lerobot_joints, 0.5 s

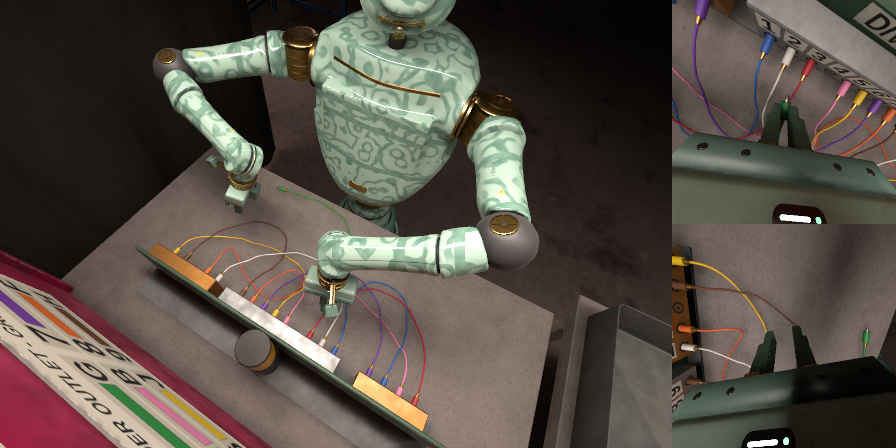R joints 95 52 -107 127 -144 107 -65, 379 -257 116, 9 -24 -97, -95 -32 -1, 24. L joints 103 22 -118 99 -124 76 -106, 500 106 102, 24 6 -97, 25 -97 0, 11. Torso joints 373. Base. Camera 688 207 842, -47 -23 -85, -50 86 4
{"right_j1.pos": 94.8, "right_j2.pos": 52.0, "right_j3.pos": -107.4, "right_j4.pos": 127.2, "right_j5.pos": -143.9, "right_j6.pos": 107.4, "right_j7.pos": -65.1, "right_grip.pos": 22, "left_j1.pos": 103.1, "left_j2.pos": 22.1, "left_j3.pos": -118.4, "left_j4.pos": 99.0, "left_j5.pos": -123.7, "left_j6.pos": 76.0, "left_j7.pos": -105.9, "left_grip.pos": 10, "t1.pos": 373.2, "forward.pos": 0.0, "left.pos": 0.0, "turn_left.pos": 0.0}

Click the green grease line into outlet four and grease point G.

{"right_j1.pos": 94.8, "right_j2.pos": 52.0, "right_j3.pos": -107.4, "right_j4.pos": 127.2, "right_j5.pos": -143.8, "right_j6.pos": 107.4, "right_j7.pos": -65.1, "right_grip.pos": 22, "left_j1.pos": 97.2, "left_j2.pos": 14.5, "left_j3.pos": -117.7, "left_j4.pos": 84.2, "left_j5.pos": -119.1, "left_j6.pos": 68.4, "left_j7.pos": -123.6, "left_grip.pos": 0, "t1.pos": 373.2, "forward.pos": 0.1, "left.pos": -0.1, "turn_left.pos": 0.0}
